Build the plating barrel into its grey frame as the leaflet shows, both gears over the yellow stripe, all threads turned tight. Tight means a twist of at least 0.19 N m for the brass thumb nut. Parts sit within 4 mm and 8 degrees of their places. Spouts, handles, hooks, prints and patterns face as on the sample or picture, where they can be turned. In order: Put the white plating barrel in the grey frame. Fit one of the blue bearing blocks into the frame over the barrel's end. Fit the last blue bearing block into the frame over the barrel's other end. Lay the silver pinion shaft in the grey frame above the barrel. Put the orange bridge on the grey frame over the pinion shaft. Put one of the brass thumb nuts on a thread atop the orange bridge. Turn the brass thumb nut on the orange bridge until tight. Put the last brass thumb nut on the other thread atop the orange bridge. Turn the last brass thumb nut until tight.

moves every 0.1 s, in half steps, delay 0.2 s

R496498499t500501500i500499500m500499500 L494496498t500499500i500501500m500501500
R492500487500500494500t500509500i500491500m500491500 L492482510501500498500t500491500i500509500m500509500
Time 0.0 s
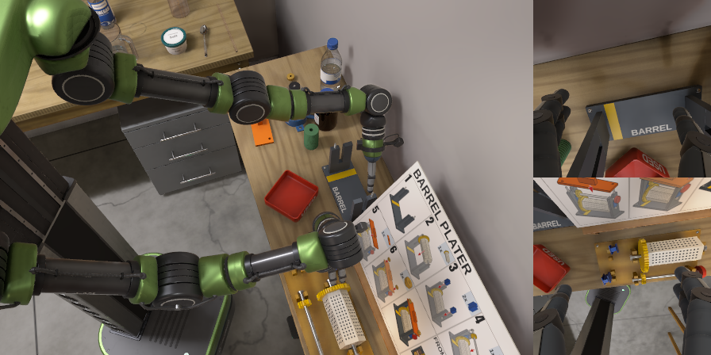C561 R517786354502600500525500403126t500425646i512574647m488574647e436745324 L552821432501600500499500400126t500575645i512426647m488426647e471737435

R480500470498498487500t500512500i500488500m500488500 L487458525499500496500t500488500i500512500m500512500
R468504450497496476500t500511499i500489499m500489499 L477432545499500489500t500489500i500511500m500511500
R457502433498494468500t500506500i500498500m500498500 L465410556499502483500t500489500i500511500m500511500
R448504422497494463500t500512501i500492501m500492501 L446402556501502479500t500493501i500505501m500505501
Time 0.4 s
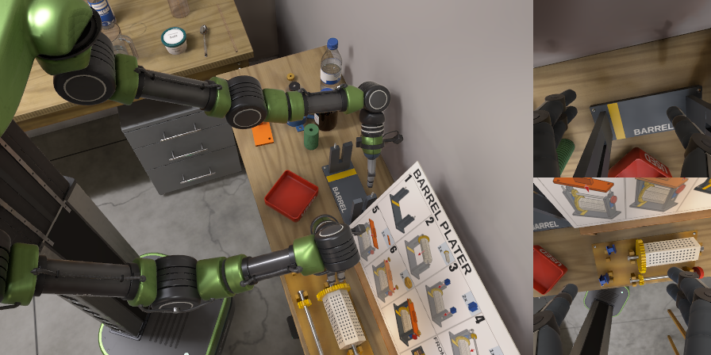C561 R516786351506600500525498403111t500435646i512563647m488563647e434748323 L552818434504600500499500400112t500565646i512436647m488436647e468742435

R444506414496496461500t500503500i500499500m500499500 L426404547502502475500t500499500i500501500m500501500
R440506413497496459500t500514501i500488501m500488501 L405416532505500472500t500498500i500502500m500502500
R433506409497494459500t500498499i500499499m500499499 L384438506506498470500t500483500i500513500m500513500
R425502408497492457500 L368458484507498471500t500498499i500503499m500503499
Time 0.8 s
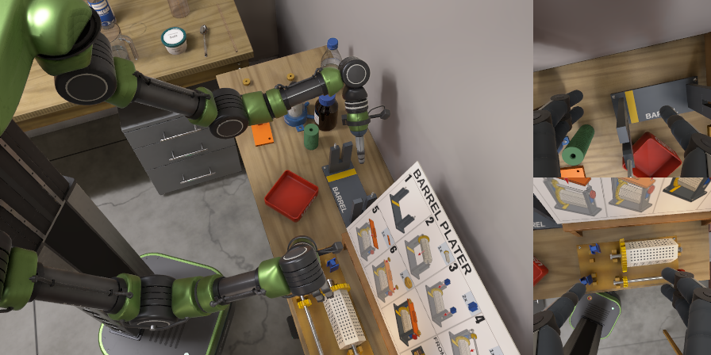C561 R509787338527596499527491404097t500444646i512558647m488558647e420762318 L544802443516599500498501400099t500558646i512442647m488442647e454756437

R419498406495490458500 L358476464507496471500
R419492412496490461500 L354486456509496473500t500507499
R431490427496490467500 L354490458509496473500
R448492447497492476500 L353486466508498475500
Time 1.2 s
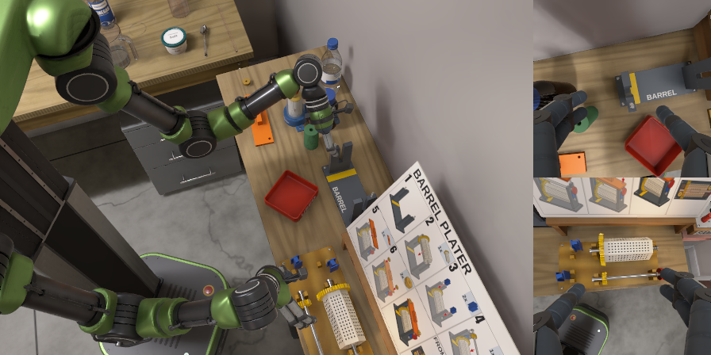C561 R498787323550587499528483406096t500443645i512556647m488556647e400774312 L524795441533594505500505400090t500554646i512447647m488447647e432772433

R470496469 L355480480508500475500
L356474490506500475500
R497498497499500497500 L361468500506500475500
L369464507508500477500
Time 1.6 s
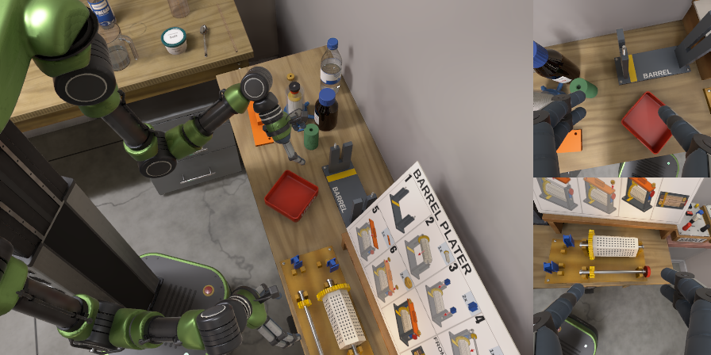C561 R490786315561579501530478407097t500442645i512557646m488557646e386779310 L500793436547588510503510401092t500556645i512446646m488446646e404781424

L391466512506500481500
L417472510505500485500
L451484507
hold
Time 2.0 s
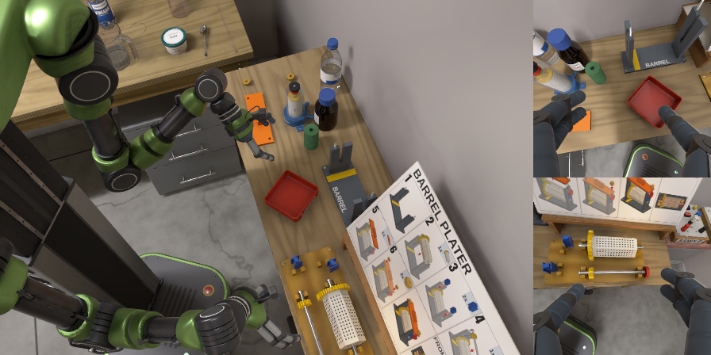C561 R490786314562579500530477407097t500442645i512557646m488557646e386779310 L479787438558580513504513401092t500556645i512446646m488446646e380781414

hold
hold
hold
hold
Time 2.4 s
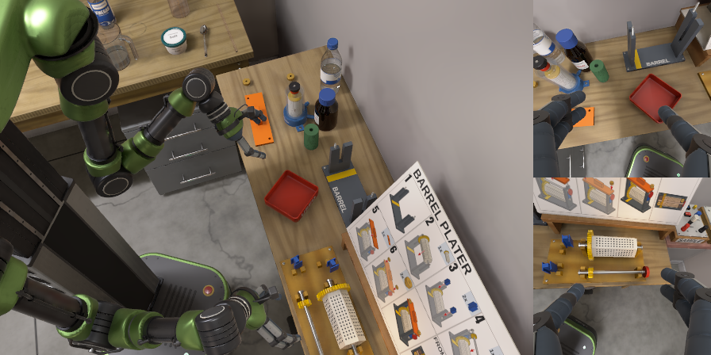C561 R490786314562579500530477407097t500442645i512557646m488557646e386779310 L476786438560579513505513401092t500556645i512446646m488446646e375780410

hold
L496498501
R494498498 L494496500
hold
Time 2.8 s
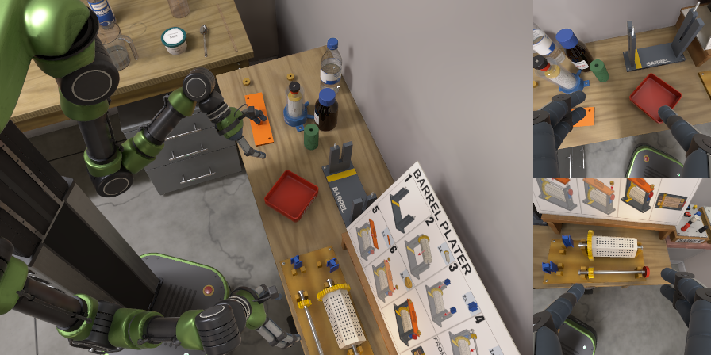C561 R490786314562579500530477407097t500442645i512557646m488557646e386779310 L475786438560579513505513401092t500556645i512446646m488446646e375780410

hold
hold
hold
B501501506
B502504519
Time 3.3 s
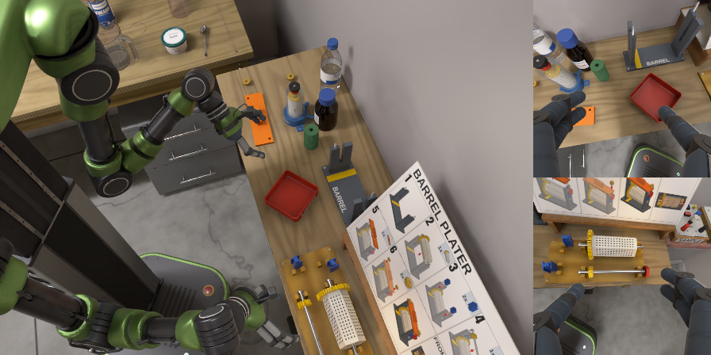C561 R489786314562579500530477407097t500442645i512557646m488557646e385779310 L475785438560579513505513401092t500556645i512446646m488446646e375780410

B503508536
B504512551
B505514563
B506516569
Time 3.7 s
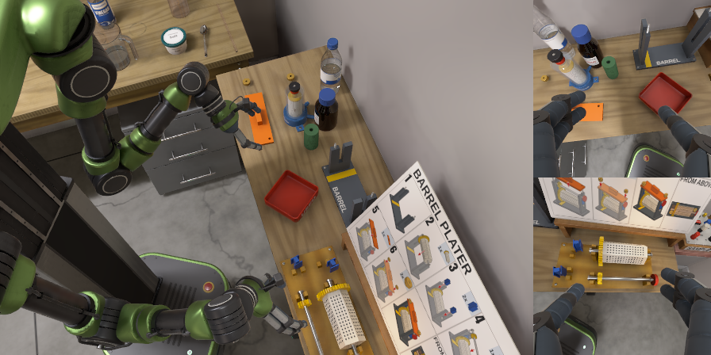C561 R494786325562579505536477410097t500442645i512557646m488557646e390779313 L471785447559579518512514402092t500556645i512446646m488446646e374780412

B506516569
B506515564
B505512555
B504509542
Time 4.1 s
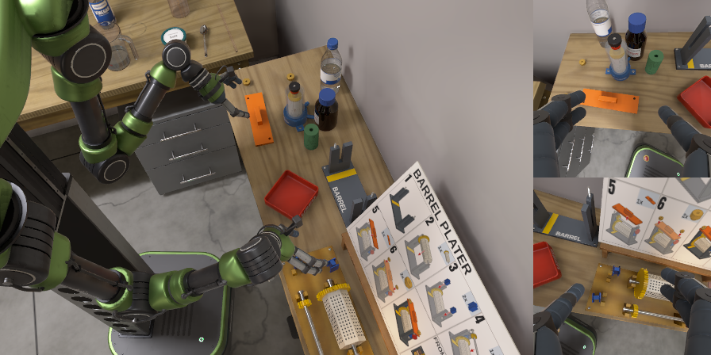C561 R505786359559579516553477418097t500442645i512557646m488557646e404779325 L459786475554579529530513406092t500556645i512446646m488446646e370780420

B502505526
hold
hold
hold
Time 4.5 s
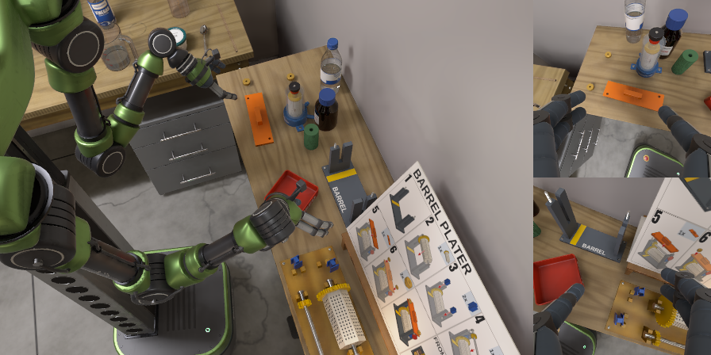C561 R508786378557579522561477425097t500442645i512557646m488557646e412779335 L449786488551579534540513410092t500556645i512446646m488446646e366780424

R498500499
hold
hold
hold
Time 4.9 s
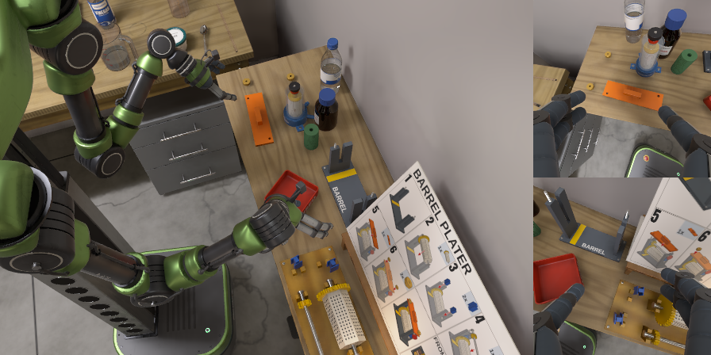C561 R508786377557579523561477424097t500442645i512557646m488557646e412779335 L449785487551579535540514410092t500556645i512446646m488446646e366780424

hold
hold
R497510485494496495500
R496520471488492490500
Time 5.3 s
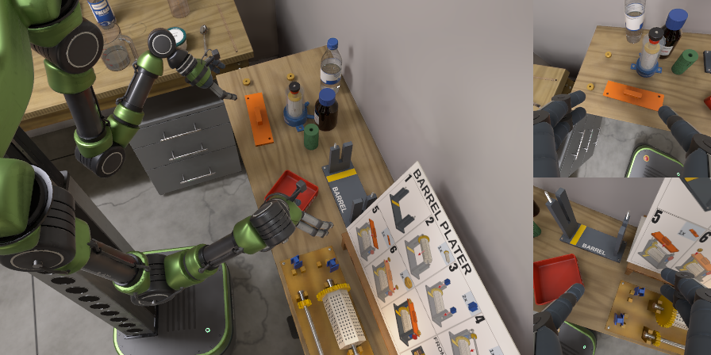C561 R508786378557579523561477424097t500442645i512557646m488557646e412779335 L449785488551579534540513409092t500556645i512446646m488446646e366780425

R495534452478486482500
R494540441474482478500
R495544431469480477500
R494542425465480479500
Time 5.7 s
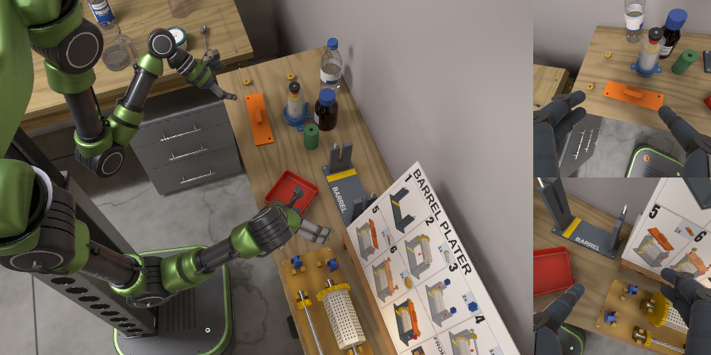C561 R508789372561577520563467430097t500442645i512557646m488557646e410779334 L449785488551579534540513409092t500556645i512446646m488446646e366780425

R495540421464480481500
R499536416463478482500
R500532412462478487500
R504528407461478488500
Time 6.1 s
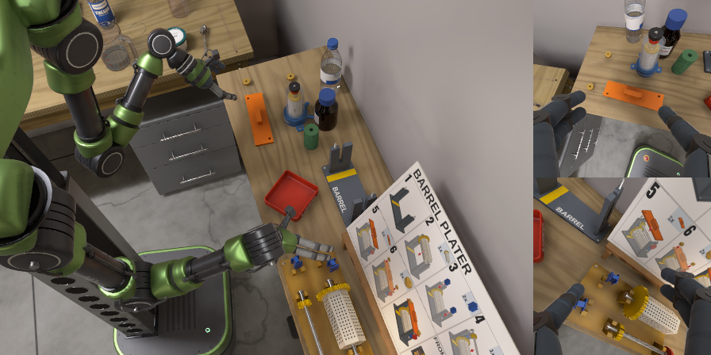C561 R507796360568572513566447446097t500442645i512557646m488557646e403781332 L449785487551579534540513409092t500556645i512446646m488446646e366780425

R507528410461478491500
R512528414461478494500
R514530421461476497500
R517530426462474499500
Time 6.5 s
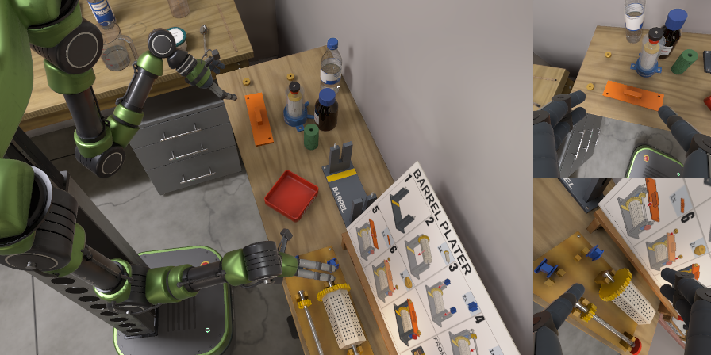C561 R509802345572569507567433468097t500442645i512557646m488557646e400781331 L449785487551579534540513409092t500556645i512446646m488446646e366780425

R518532434463472503500
R519534440466470506500
R516536446470470509500
R515534453471470510500
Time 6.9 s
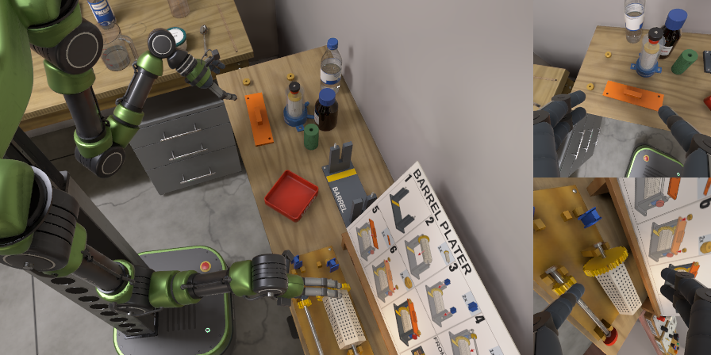C561 R512807332571570504570429494097t500442645i512557646m488557646e401781330 L449785487551579535540513409092t500556645i512446646m488446646e366780425

R512528463474476510500
R507522472481480507500
R504512483488488505500
hold
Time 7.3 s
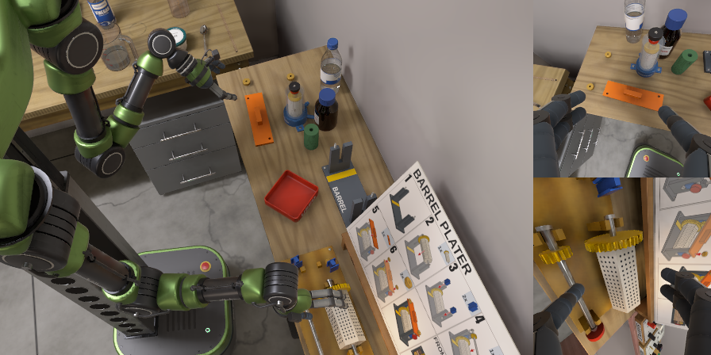C561 R514813325567575504573434517097t500442645i512557646m488557646e406780330 L449785487551579535540513409092t500556645i512446646m488446646e366780425

hold
hold
hold
hold
R499498502
